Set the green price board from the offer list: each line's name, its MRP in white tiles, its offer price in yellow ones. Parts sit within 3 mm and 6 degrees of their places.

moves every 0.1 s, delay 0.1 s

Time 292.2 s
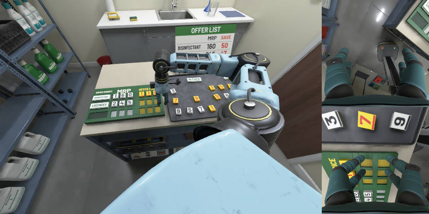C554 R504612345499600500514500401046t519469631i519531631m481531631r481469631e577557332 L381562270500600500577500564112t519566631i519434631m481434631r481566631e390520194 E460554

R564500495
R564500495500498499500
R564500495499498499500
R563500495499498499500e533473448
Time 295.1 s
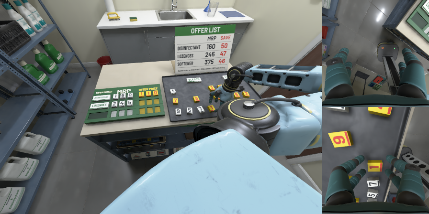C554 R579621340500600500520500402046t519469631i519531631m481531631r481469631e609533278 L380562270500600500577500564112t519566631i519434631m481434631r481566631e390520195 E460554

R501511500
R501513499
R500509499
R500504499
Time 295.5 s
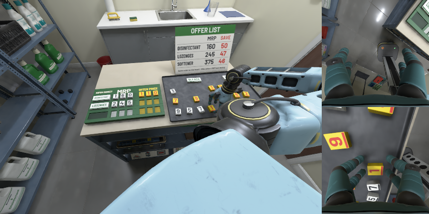C554 R579625340500600500520500402046t519469631i519531631m481531631r481469631e609533280 L380562270500600500577500564112t519566631i519434631m481434631r481566631e390520195 E460554

hold
hold
Rt500505500i500495500m500496500r500505500
hold
Rt500505500m500496500r500505500
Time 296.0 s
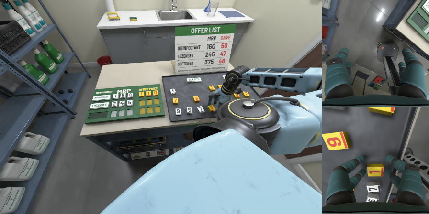C554 R579625341500600500520500402040t519472631i519528631m481529631r481471631e609533280 L380562270500600500577500564112t519566631i519434631m481434631r481566631e390520195 E460554

Ri500494499m500495499r500505499
Rt500510498i500484496m500484497r500516496
Rt500515495i500476491m500475492r500525492
R500498499t500498501i500504501m500499501r500501501
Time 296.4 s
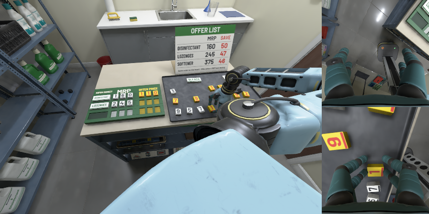C554 R579625341500600500520500402016t519482629i519514628m481525631r481475631e609533280 L380562270500600500577500564112t519566631i519434631m481434631r481566631e390520195 E460554

R500491499t500492502
R497481499
R486473500
R471470501r500502499e500501503
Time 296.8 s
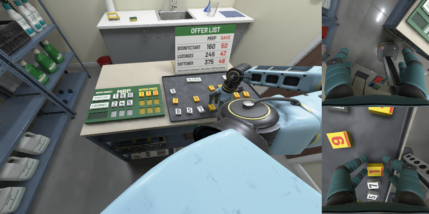C554 R578621341500600500520500402033t519475631i519524631m481527632r481473632e608533279 L380562270500600500577500564112t519566631i519434631m481434631r481566631e390520195 E460554

R454475503500501500500
R442484505m500497499
R436492505500502500500r500503499
R434497505
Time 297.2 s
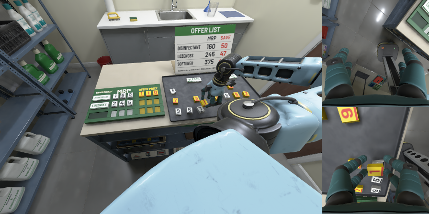C554 R559613343501600500519500402035t519474631i519525631m481527631r481473631e608534288 L380562270500600500577500564112t519566631i519434631m481434631r481566631e390520195 E460554

R434499505500502501500m500497499
R433499504
R433499504500502501500m500496499
R433500504500502501500
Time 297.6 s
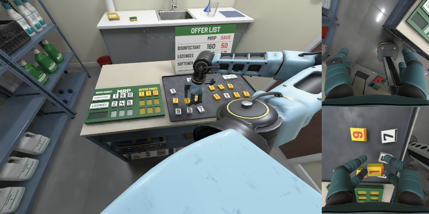C554 R536613344501600500517500401035t519474631i519525631m481527631r481473631e601542308 L380562270500600500577500564112t519566631i519434631m481434631r481566631e390520195 E460554

R433500505500502501500r500504499
R433499505501502501500
R433499505501502501500m500496499
R433499504e443526540
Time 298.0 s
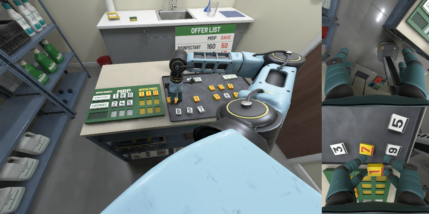C554 R512613347501600500514500401035t519474631i519525631m481526631r481474631e586554327 L380562270500600500577500564112t519566631i519434631m481434631r481566631e390520194 E460554

R433500504500502501500m500495499
R434501504r500505499
R438504504
R445507504501501501500m500495500
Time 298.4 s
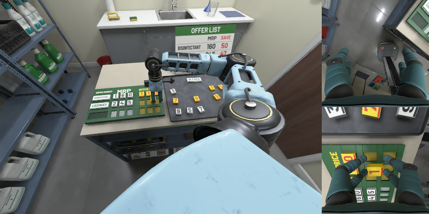C554 R492613348501600499512499401035t519474631i519525631m481526631r481473631e570560336 L381562270500600500577500564112t519566631i519434631m481434631r481566631e390520194 E460554

R460511503
R474512502
R488510501
Rr500506500
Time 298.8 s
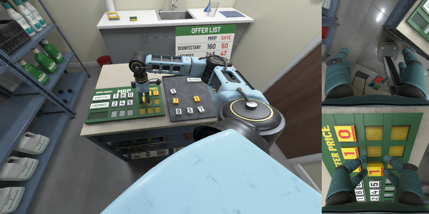C554 R477617350500600499512499401035t519474631i519525631m481526632r481473631e553564340 L381562269500600500577500564112t519566631i519434631m481434631r481566631e390520194 E460554

Rm500494499
hold
Rm500494498r500506499
hold
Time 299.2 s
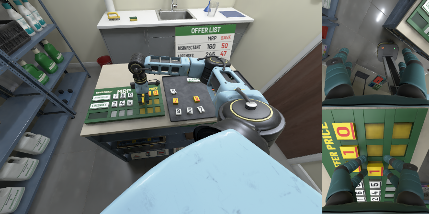C554 R477618350500600500512500401035t519474631i519525631m481526632r481474632e553564340 L381562269500600500577500564112t519566631i519434631m481434631r481566631e390520194 E460554

R501499499
Rr500506498
R502499499
R502499499r500507498
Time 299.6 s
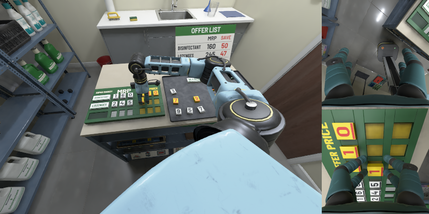C554 R477618350500600500512500401035t519474631i519525631m481526631r481474632e553564340 L381562269500600500577500564112t519566631i519434631m481434631r481566631e390520194 E460554

Rm500493498
hold
hold
R500503500t500498500i500502500m500495499r500505498
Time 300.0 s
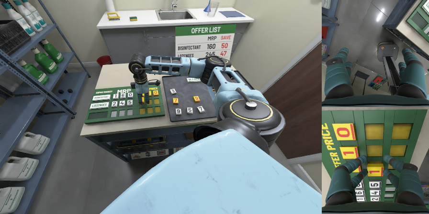C554 R477618350500600500512500401035t519474631i519525631m481526631r481474631e554564340 L381562269500600500577500564112t519566631i519434631m481434631r481566631e390520194 E460554

R500506500
R500507500t500499500
R501506500m500496499r500505499
R501506500
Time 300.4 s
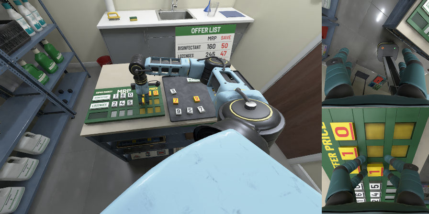C554 R477620350500600500512500401038t519473631i519527631m481526631r481474631e553565340 L381562269500600500577500564112t519566631i519434631m481434631r481566631e390520194 E460554

R501506499r500504499
R501504499
R501502499
Rm500496499
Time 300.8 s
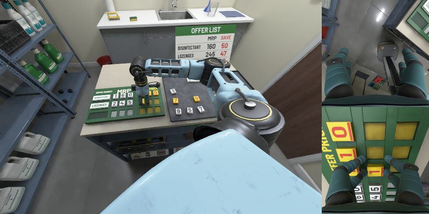C554 R477622350500600500512500401038t519473631i519527631m481526631r481474631e553566339 L381562269500600500577500564112t519566631i519434631m481434631r481566631e390520194 E460554

hold
Rr500504500
Rt500496500i500504500m500501500r500499500
Rm500502500r500498500
Rm500503500r500498500
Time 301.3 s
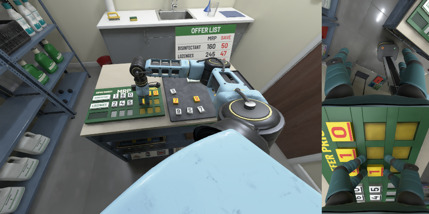C554 R477622350500600500512500401039t519472631i519528631m481527631r481473631e553566339 L381562269500600500577500564112t519566631i519434631m481434631r481566631e390520194 E460554

Rm500503500r500497500
Rm500503500r500497500
R500498499
R500497499
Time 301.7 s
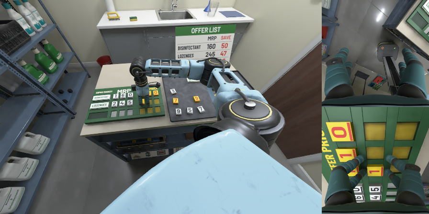C554 R477622350500600500512500401045t519469631i519531631m481530631r481470631e553566339 L381562269500600500577500564112t519566631i519434631m481434631r481566631e390520194 E460554

R501492499
R502488499
R505484500
R511483500
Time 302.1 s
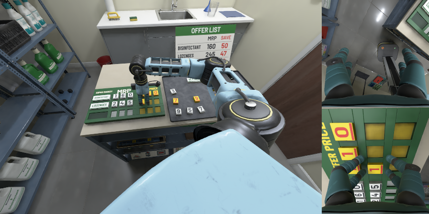C554 R478618350500600500512500401046t519469631i519531631m481531631r481469631e554565340 L381562269500600500577500564112t519566631i519434631m481434631r481566631e390520194 E460554

R523484502
R536486503
R549490504
R557494504
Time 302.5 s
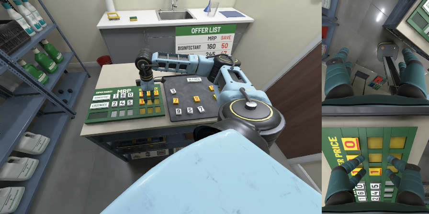C554 R488613351499600500512500401046t519469631i519531631m481531631r481469631e564561338 L381562269500600500577500564112t519566631i519434631m481434631r481566631e390520194 E460554

R561497504
R561499505
R561500505
R561500505
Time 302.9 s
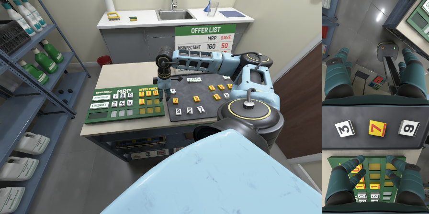C554 R509613353499600500512500401046t519469631i519531631m481531631r481469631e583555329 L381562270500600500577500564112t519566631i519434631m481434631r481566631e390520194 E460554

R562500505
R562499505
R562499504
R561500504e527481463
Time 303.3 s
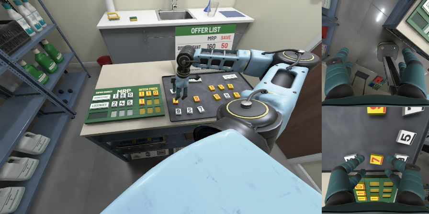C554 R531613355499600500512500401046t519469631i519531631m481531631r481469631e596546316 L381562270500600500577500564112t519566631i519434631m481434631r481566631e390520194 E460554

R561502505e522482464
R559504505e518484466
R554509504e513486472
R545513503e508492481
